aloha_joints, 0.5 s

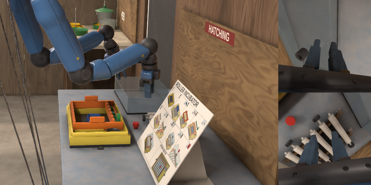R joints -8 20 91 11 -99 53, 583 -108 149, 17 21 -96, 65 71 27, 31. L joints -8 11 106 0 -94 69, 565 150 164, 37 -5 -93, -81 47 -35, 22. Torso joints 749. Base. Camera -321 -1832 710, 43 86 -28, 90 -43 5
[-0.136, 0.189, 1.842, -0.005, -1.645, 1.208, 0.23, -0.131, 0.351, 1.586, 0.188, -1.735, 0.925, 0.33, 0.749, 0.000, 0.000, 0.000]

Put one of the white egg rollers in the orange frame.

[-0.137, 0.188, 1.844, -0.004, -1.645, 1.208, 0.23, -0.220, 0.516, 1.105, 0.074, -1.387, 0.499, 0.33, 0.749, 0.000, 0.000, 0.000]
